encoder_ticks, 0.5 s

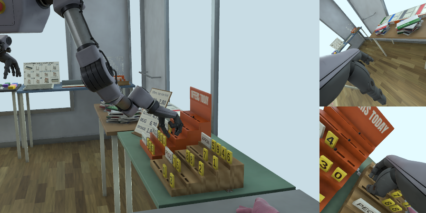R joints -24 27 87 -29 -53 87, 297 -558 137, 1 -22 -98, 51 -84 19, 21, tips 15 29 124, 22 65 125, 5 65 125, -11 40 66, -27 38 60. L joints 24 24 90 24 -77 0, 593 425 346, 0 0 -100, -100 0 0, 96, tips 15 12 123, 26 -105 124, 5 -106 125, -16 -106 122, -40 -102 103. Torso joints 715. Base. Camera -1168 -868 547, 95 24 -19, 24 -97 -2
1775,2356,3037,1722,1441,3036,21,15,29,124,22,65,125,5,65,125,-11,40,66,-27,38,60,2319,2324,3069,2325,1176,2047,96,15,12,123,26,-105,124,5,-106,125,-16,-106,122,-40,-102,103,715,0,0,2048

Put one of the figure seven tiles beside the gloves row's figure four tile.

1569,2443,3011,1627,1586,3366,21,15,28,124,22,65,125,5,65,125,-11,40,66,-27,38,59,2319,2324,3069,2324,1177,2047,96,15,12,123,26,-105,124,5,-106,125,-16,-106,122,-40,-102,103,715,0,0,2048
